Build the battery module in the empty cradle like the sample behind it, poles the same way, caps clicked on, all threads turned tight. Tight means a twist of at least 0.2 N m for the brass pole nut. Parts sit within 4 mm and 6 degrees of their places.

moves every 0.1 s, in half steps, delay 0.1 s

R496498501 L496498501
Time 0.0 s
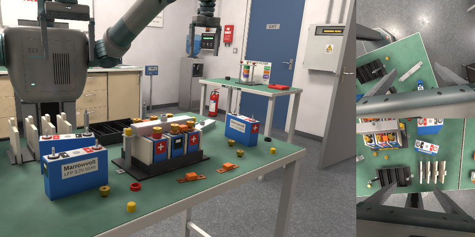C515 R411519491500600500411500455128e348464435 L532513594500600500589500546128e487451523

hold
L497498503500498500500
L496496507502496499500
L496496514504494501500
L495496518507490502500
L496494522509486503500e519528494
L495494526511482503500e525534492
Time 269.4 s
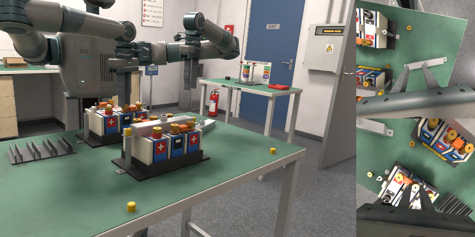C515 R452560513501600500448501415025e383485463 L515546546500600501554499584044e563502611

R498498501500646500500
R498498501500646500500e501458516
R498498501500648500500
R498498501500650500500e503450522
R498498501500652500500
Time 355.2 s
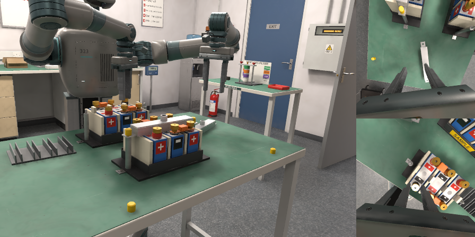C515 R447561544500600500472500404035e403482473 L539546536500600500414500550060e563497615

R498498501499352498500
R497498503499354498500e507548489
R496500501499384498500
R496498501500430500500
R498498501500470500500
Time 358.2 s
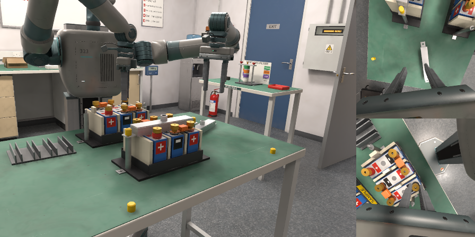C515 R447561544499600501513499599023e398447493 L539546536500600501414500550060e563497615

R498498501498652501500
R498498501498654501500
R498498501498654501500
R498498501498648501511
R498498501498574501500
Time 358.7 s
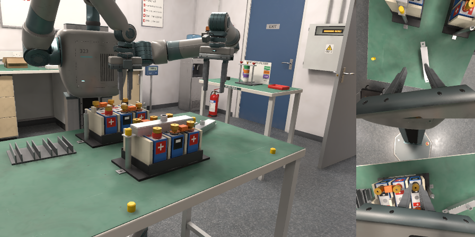C515 R447561544500600501595500532023e397433511 L539546536500600500414500550060e563497615

R498498501498476501500
R496498499500394500500
R497498497500356500500
R497498497500346500500
R498498501499346498500
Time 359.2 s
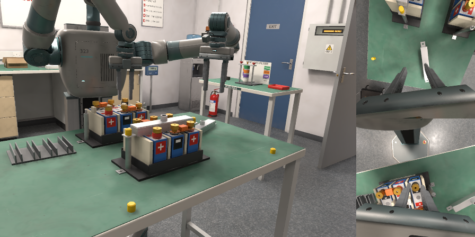C515 R447561544499600501591500542034e397434509 L539546536500600500414500550060e563497614

R499498502499346498500
R499500502499346498500e506576423
R498500501500346500500
R496500501500346500500e509574439
R496498501500346500500
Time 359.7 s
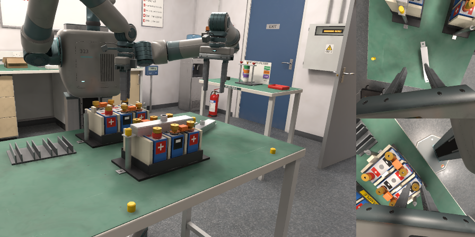C515 R448561544500600500501500600034e398449491 L539546536500600500414500550060e563497615

R496498501500346500500e510570451
R498500501500344500500
R498500501500344500500e511566461
R498500501500346500500
R498498501500346500500
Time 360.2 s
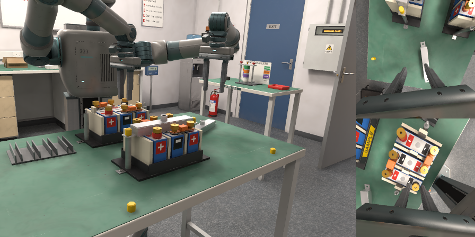C515 R447561544500600500411500545034e400464481 L539546536500600500414500550060e563497615

R496498501500346500500e510564472
R498498501500346500500
R498500501500348500500e508556479
R496500501500350500500
R496500501500350500500
